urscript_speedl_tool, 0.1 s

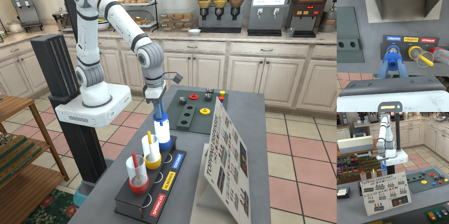R -58 437 677, 6 100 0, -22 1 -98, 25. Base. Camera 690, -3 54 84, 100 6 0

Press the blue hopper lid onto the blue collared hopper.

speedl(in_tool([0.000, 0.000, 0.000, 0.00, 0.00, 0.00]), a=5)
rq_move(229)
set_base([0.000, 0.000, 0.00])
